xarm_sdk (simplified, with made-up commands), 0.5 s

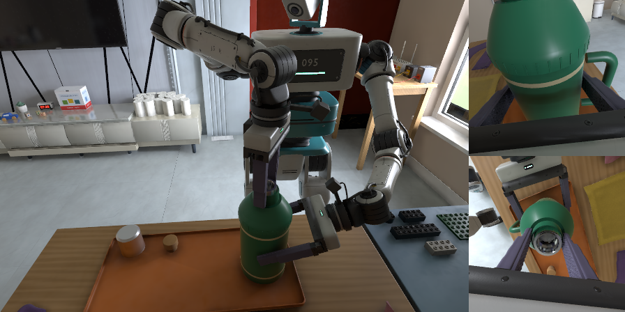R 526 -173 248, -1 -1 -100, 89 -45 0, 56. L 526 -177 107, -3 -93 -37, -100 4 0, 113. Base. Camera 958 -239 608, -85 0 -53, 2 100 -3
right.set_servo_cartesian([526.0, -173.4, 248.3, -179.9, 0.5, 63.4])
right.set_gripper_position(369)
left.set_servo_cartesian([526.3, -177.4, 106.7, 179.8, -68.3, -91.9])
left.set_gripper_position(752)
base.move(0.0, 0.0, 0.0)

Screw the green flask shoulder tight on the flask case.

right.set_servo_cartesian([527.5, -173.2, 248.3, -179.9, 0.6, 62.3])
right.set_gripper_position(561)
left.set_servo_cartesian([527.5, -177.3, 105.8, 180.6, -68.0, -91.6])
left.set_gripper_position(850)
